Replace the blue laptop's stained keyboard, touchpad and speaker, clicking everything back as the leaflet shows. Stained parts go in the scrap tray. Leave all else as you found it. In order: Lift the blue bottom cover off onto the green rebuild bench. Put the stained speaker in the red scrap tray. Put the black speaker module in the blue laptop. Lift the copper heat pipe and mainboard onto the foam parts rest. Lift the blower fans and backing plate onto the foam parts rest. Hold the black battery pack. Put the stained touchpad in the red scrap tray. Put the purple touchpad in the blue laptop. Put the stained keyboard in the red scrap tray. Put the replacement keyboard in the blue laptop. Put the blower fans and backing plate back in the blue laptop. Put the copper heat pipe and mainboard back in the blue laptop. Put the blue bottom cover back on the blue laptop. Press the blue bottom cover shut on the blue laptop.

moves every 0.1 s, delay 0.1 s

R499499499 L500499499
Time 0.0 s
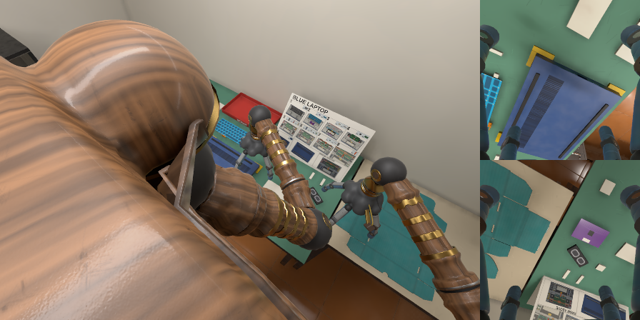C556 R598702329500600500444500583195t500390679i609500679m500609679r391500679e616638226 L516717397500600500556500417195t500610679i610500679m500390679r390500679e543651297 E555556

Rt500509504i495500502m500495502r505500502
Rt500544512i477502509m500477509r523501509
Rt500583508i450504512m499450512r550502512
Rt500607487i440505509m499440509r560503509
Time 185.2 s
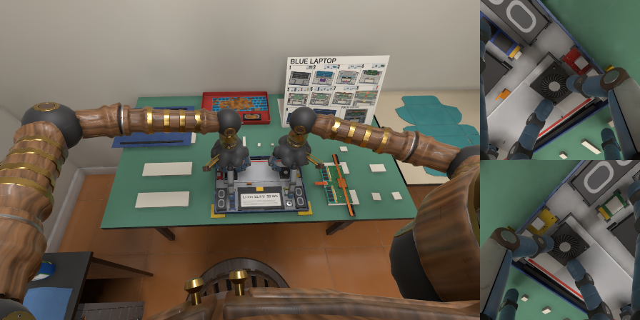C558 R545697364499600499400499498034t500475677i616500677m500528678r384500677e636614314 L490697363500600499400500498034t500525677i619500676m500472678r385500677e393598336 E490558

Rt500492501i523500486m500504500r483500491 Lt500508501i521500487m500496500r483500491
Rt500488502i518500489m500509501r479500487 Lt500511502i521500486m500490502r480500487
Rt500487503i516500488m500511502r484500489 Lt500513502i515500489m500489502r484500489
Rt500489503i510500492r488500490 Li509500492m500491502r487500490
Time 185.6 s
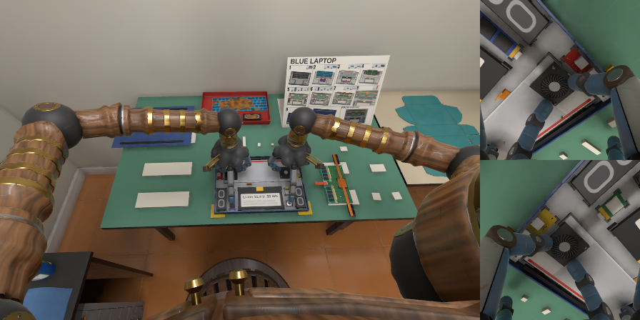C558 R545697363499600499400499498041t500470677i636500666m500531677r366500668e636614314 L490697363500600499400500498042t500531678i637500665m500469677r367500668e393598335 E490558

Rt500497501m500503501 Lt500502500m500497500
Rt500500501r495500496 Lt500499500
R499498499t500501500m500499500 Li503500497m500501500
R499496499m500499500r496500496 L500497499i503500497r499500499
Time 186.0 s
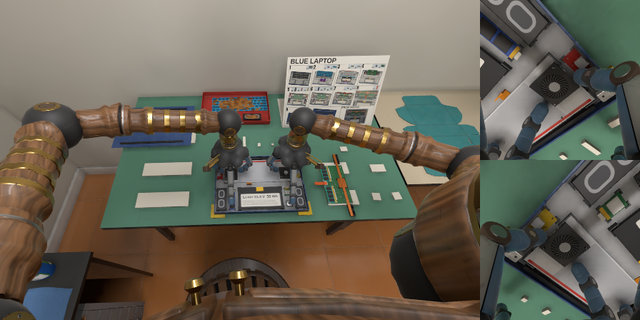C558 R545698363500600499400499498056t500462679i646500658m500538679r356500660e636614314 L490697363500600499400500498056t500538679i641500662m500462679r355500659e393598335 E490558

R499491499r499500499 L500491499i503500497
R500485499 L499484499
R500479499 L499479499i503500497r498500498
R499475498 L499475499i503500497
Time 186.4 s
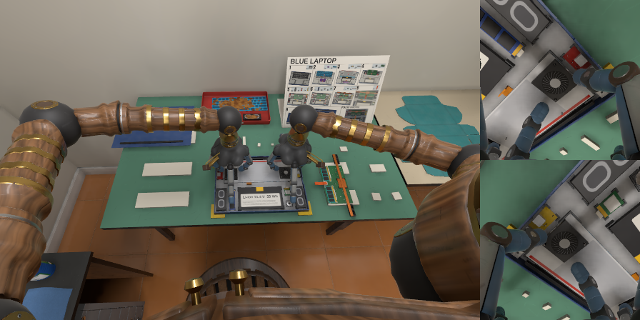C558 R545693363499600499400499498055t500463679i646500658m500537679r354500657e637612315 L490693363500600499400500498055t500538679i639500663m500462679r356500659e392596336 E490558

R499479499 L499479499i503500497e499489503
R499490499 L499490499e502493503
Li505500496
Li506500495
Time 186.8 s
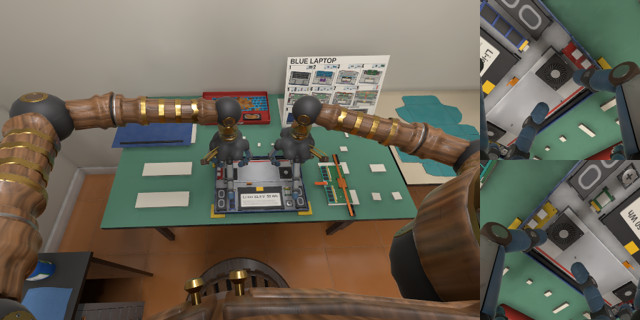C558 R545686363499600499400499498055t500463679i646500658m500537679r354500658e638610316 L490686363500600499400500498055t500538679i637500665m500462679r356500659e391592337 E490558

Li505500496
Li505500496
Li505500496
R498499498 L498500498i505500496
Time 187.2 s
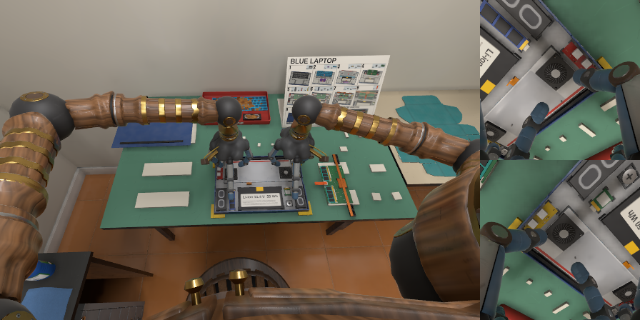C558 R545686363499600499400499498055t500463679i646500658m500537679r354500658e637610316 L490686363500600499400500498055t500538679i641500662m500462679r356500659e392592337 E490558

hold
L498499499
R499499499 Li502500498
hold
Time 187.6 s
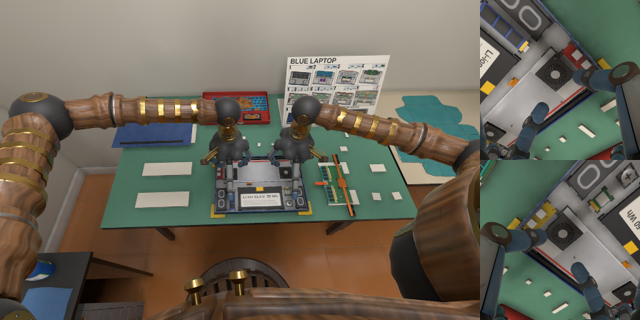C558 R545686363499600499400499498055t500463679i646500658m500537679r354500658e637610316 L489686362500600499400500498055t500538679i644500659m500462679r356500659e391592336 E490558

R501499499t500503500m500497500 L497500500500499500500t500503500m500497500
R511499496t500509500m500491500 L486499508500493500500t500508500m500492500
R524499492t500505500m500494500 L474498517500487500500t500513500m500486500
R536499490t500505500m500494500 L464497525500482500500t500516500m500483500
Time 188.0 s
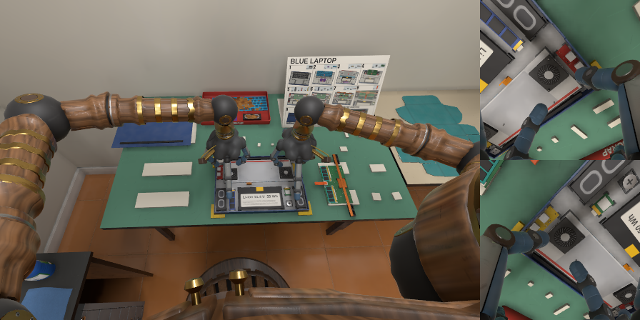C558 R548686362500600499400499498044t500468679i646500658m500532679r354500658e639609314 L485686365500600499400500491066t500543679i644500659m500458679r356500659e389592335 E490558

R544499488t500503499m500495498 L458498528501479500500t500517500m500482500e477498488
R547499487t500512495i497500502m500483492r504500504 L456498529501479500500t500517500m500482500e478497488
R548499487500500499500t500502499i500501500m500497499r500501500 L456498530500479500500t500517500m500482500e482500489
R547500487t500507497i498500501m500490496r503500502 L456498530500478500500t500517500m500482500e485501490
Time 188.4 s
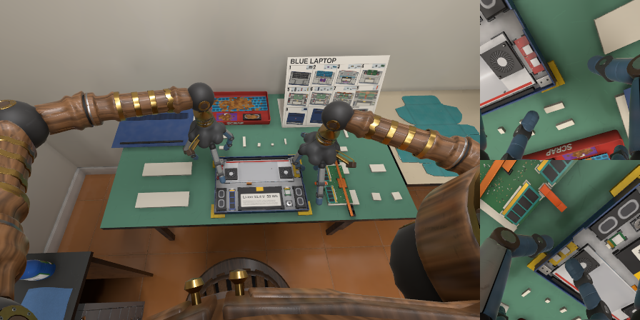C558 R567686357499600500400499498024t500477676i644500659m500521675r356500659e650605298 L468685378500600499408500461110t500565679i644500659m500436679r356500659e379592330 E490558

R547499487t500496503i502500498m500507504r498500498 L456497530501478500500t500517500m500482499e486500491
R546499487t500501500i499500501m500498500r500499500 L456497530501479501500t500517500m500482499e488498492
R545499487t500496503i502500498m500507504r497500498 L456498530501479501500t500517500m500482500e492500494
R539499489 L457497530501478500500t500516500m500482500e494501495
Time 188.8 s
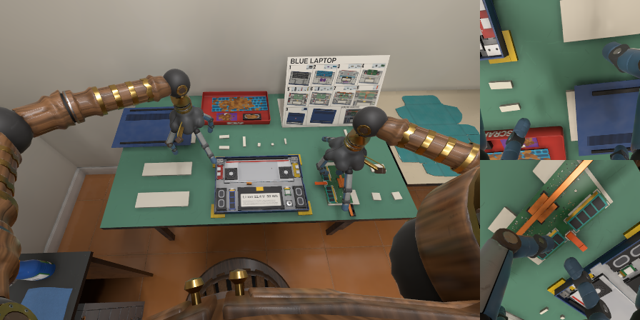C558 R590686351500600500400500498027t500476678i645500659m500522677r355500658e660596276 L447684394500600499429500430161t500590679i644500659m500410679r356500659e371592325 E490558

R530499491 L456498530501478500500t500512500m500487500e496501497
R516499495t500499500 L455498530501479501500t500509500e498499499
Rm500501500 L456497530501479501500e501499501
L457497530501479500500t500500499e503500502
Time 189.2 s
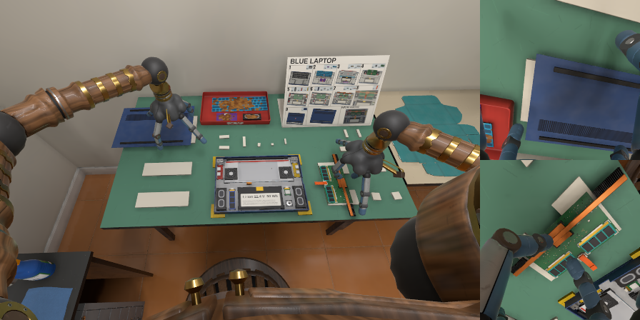C558 R599686349500600500400500498033t500473679i646500657m500526679r354500657e662593269 L428683408500600499456499410187t500605679i644500659m500397679r356500659e370591324 E490558

L457498529501479500500t500498500e505500504
L456498529501478501500e508499506
L457497529501479501500e512499509
L462497526501481501500e514499509
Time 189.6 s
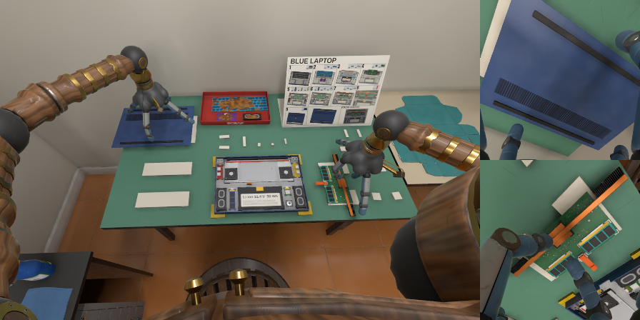C558 R599686349500600499400500498034t500473679i646500657m500527679r354500657e662593269 L409683422501600499487499401186t500603679i644500659m500397679r356500659e373591326 E490558

L469498520501485501500e514499510
L482498511501492501500
hold
hold
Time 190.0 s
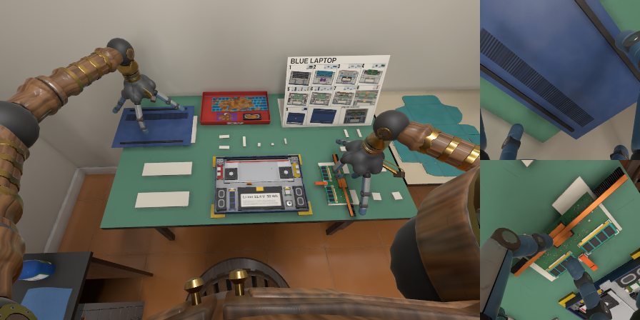C558 R599686349500600499400500498034t500473679i646500657m500527679r354500657e662593268 L401682428500600499502499400186t500603679i644500659m500397679r356500659e376590329 E490558

L500499498501500500500
R500501499
R500512499 L500500499
R500523499
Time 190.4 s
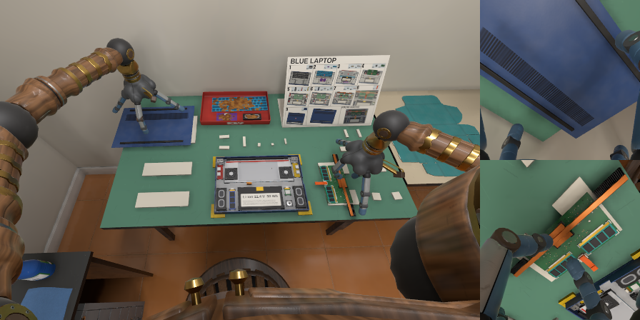C558 R599688349500600499400500498034t500473679i646500657m500527679r354500657e661595269 L401682428500600500502500400186t500603679i644500659m500397679r356500659e375590328 E490558

R500523498501500500500
R500517499
R500511498
R499507499
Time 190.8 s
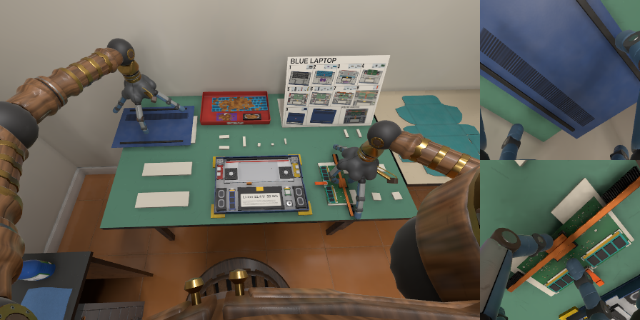C558 R599697349500600500400500498034t500473679i646500657m500527679r354500657e660599268 L401682428500600500502500400186t500603679i644500659m500397679r356500659e375590328 E490558

R499504499
R499501499
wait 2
Rt500505500m500495500
hold
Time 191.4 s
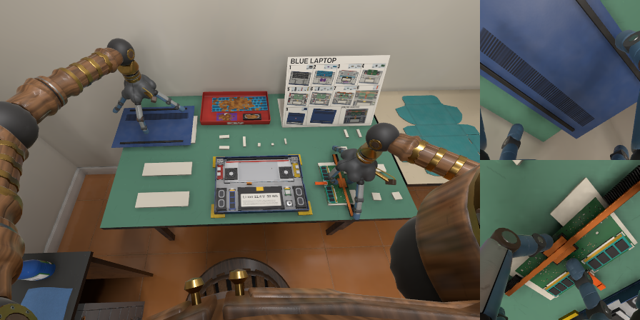C558 R599698349500600500400500498032t500474679i646500657m500526679r354500657e660600268 L401682428500600500502500400186t500603679i644500659m500397679r356500659e375590328 E490558

Rt500505500m500495500
Rt500505500m500495500
Rt500500499m500495500
Rt500499499m500495500
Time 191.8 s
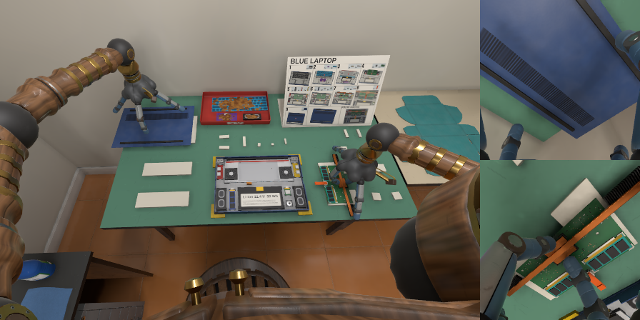C558 R599698349500600500400500498022t500478679i646500657m500520679r354500657e660600268 L401682428500600500502500400186t500603679i644500659m500397679r356500659e375590328 E490558

Rt500507497i498500502m500493496r502500501
Ri497500503r504500503
Ri496500504m500495496r506500505
Rt500505498i494500505m500496498r505500504
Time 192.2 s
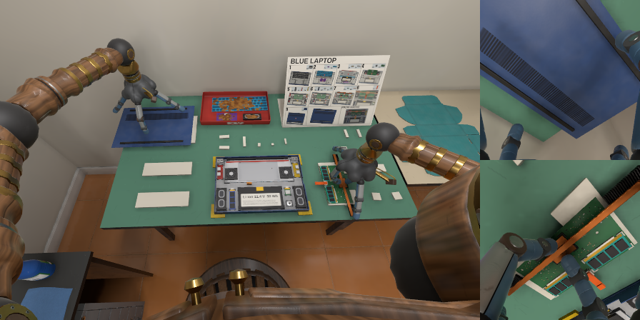C558 R599698349500600500400500498013t500483677i644500659m500516677r357500660e660600268 L401682428500600500502500400186t500603679i644500659m500397679r356500659e375590328 E490558

R499499499i492500506m500494497r506500505
Rt500504498i493500505m500493496r507500505
Ri493500505m500492496r507500505
R499498499t500505497i494500504m500491495r506500504
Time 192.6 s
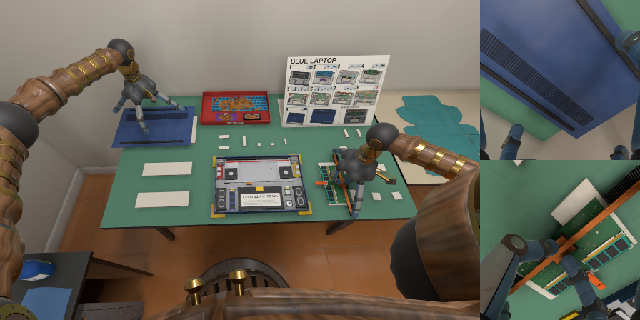C558 R599698349500600500400500498012t500484677i635500666m500516677r366500666e660600268 L401682428500600500502500400186t500603679i644500659m500397679r356500659e375590328 E490558

R499497499t500506496i494500504m500490494r505500504
R499497499t500507496i495500503m500488493r505500503
R499495499t500508496i496500503m500487493r505500503
R499492499i496500503m500486492r504500502
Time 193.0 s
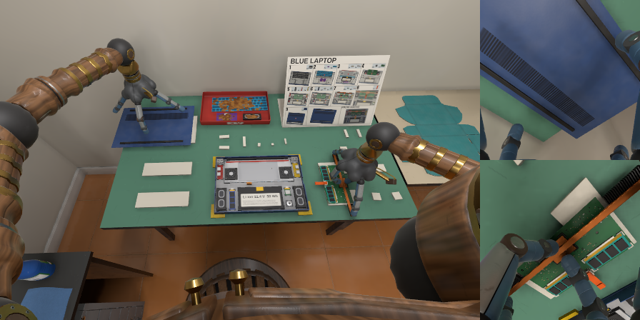C558 R599697349500600500400500498012t500484677i629500670m500516677r371500670e660599268 L401682428500600500502500400186t500603679i644500659m500397679r356500659e375590328 E490558

R499486499t500509495i496500502m500485491r504500502
R500478498t500510494i496500502m500484490r504500502
R500478499t500511493i496500502m500483489r504500502
R499488499t500512493i496500502m500482488r504500502
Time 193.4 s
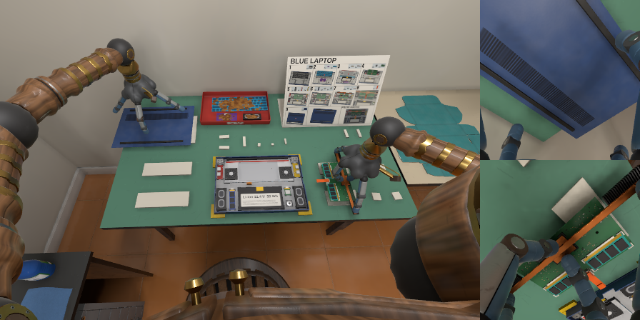C558 R599690349500600500400500498012t500484677i624500673m500516677r376500673e661595268 L401682428500600500502500400186t500603679i644500659m500397679r356500659e375590328 E490558

Ri496500502m500481488r504500502e500497505
Rt500513492i496500502m500480487r504500502
R500499499i496500502r504500502
hold
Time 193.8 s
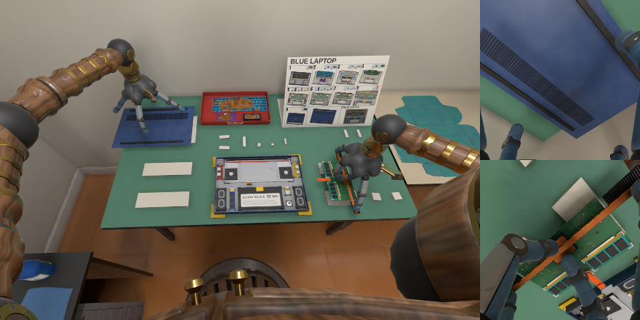C558 R599689349500600500400500498012t500484677i620500675m500516677r380500675e661595268 L401683428500600500502500400186t500603679i644500659m500397679r356500659e375590328 E490558

Ri496500502r504500502
R497498500500499501500
R486498503500493501500
R475498507500486500500
R469498508500483499500
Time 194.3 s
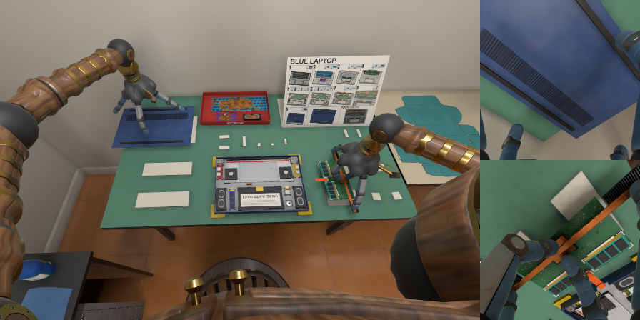C558 R595689350499600500400499491012t500484677i619500675m500516677r381500675e661595270 L401682428500600500502500400186t500603679i644500659m500397679r356500659e375590329 E490558

R468498509500482500500
R467498509500481500500
R467498508501481500500
R466498508501482500500
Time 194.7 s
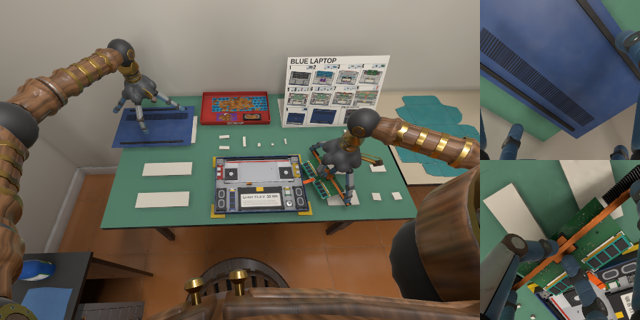C558 R580689355500600500408500460012t500484677i619500675m500516677r381500675e657594289 L401683428500600500502500400186t500603679i644500659m500397679r356500659e375590328 E490558

R466498508500482501500
R466498508500482501500
R466497508501482500500
R465497507501482500500
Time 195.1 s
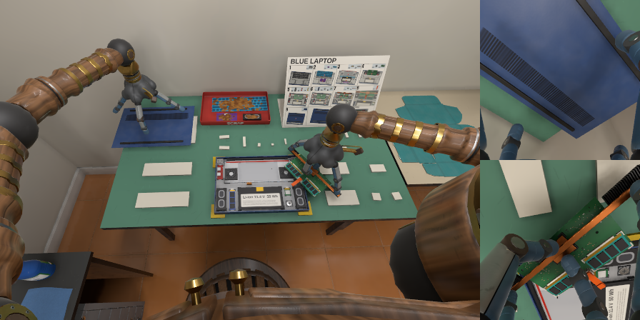C558 R565689359500600500423500436012t500484677i619500675m500516677r381500675e651594304 L401683428500600500502500400186t500603679i644500659m500397679r356500659e375590328 E490558

R465498507500482500500
R465498507500481500500
R465498507500481501500
R465498506500482501500
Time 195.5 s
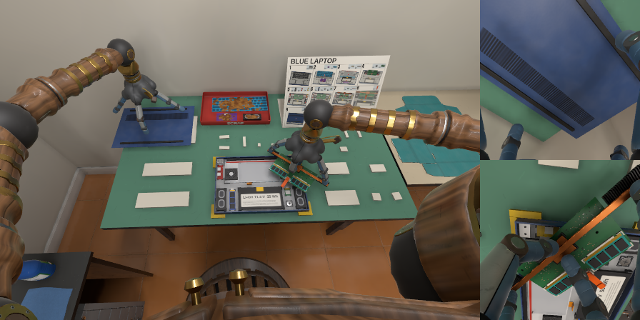C558 R550688363500600500444500417012t500484677i619500675m500516677r381500675e642594319 L401683428500600500502500400186t500603679i644500659m500397679r356500659e375590328 E490558

R465498506500482500500
R465497506501482500500
R465498506501482500500
R465498506500482501500
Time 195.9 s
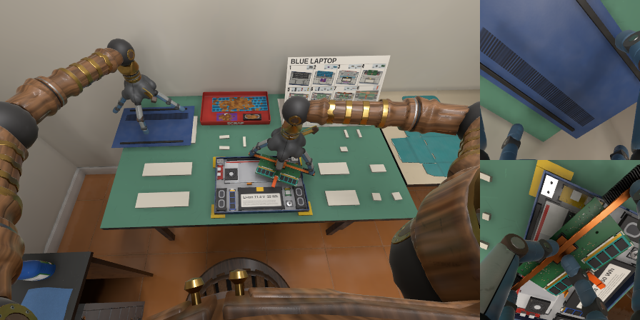C558 R535688366500600500469500405012t500484677i619500675m500516677r381500675e631593333 L401683428500600500502500400186t500603679i644500659m500397679r356500659e375590328 E490558

R464498505500482501500e468496529
R465499505500482500500
R469501504501483500500
R479507503501488501500
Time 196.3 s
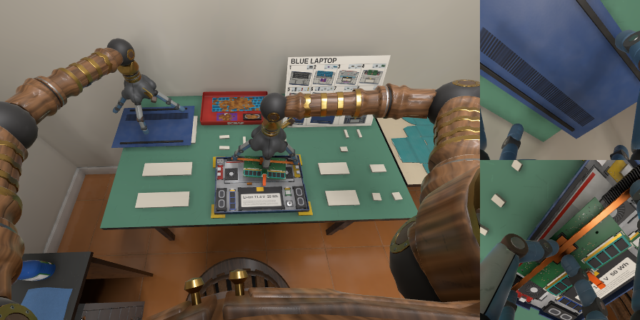C558 R521688369500600500496500400012t500484677i619500675m500516677r381500675e618592344 L401682427500600500502500400186t500603679i644500659m500397679r356500659e376590328 E490558

R488511501500494501500
R496508499
hold
R501499499
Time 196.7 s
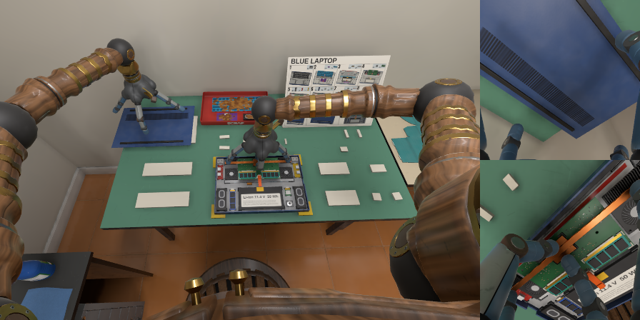C558 R517692369500600500502500400012t500484677i619500675m500516677r381500675e615594345 L401682427500600500502500400186t500603679i644500659m500397679r356500659e375590328 E490558

hold
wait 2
R501499500
hold
hold
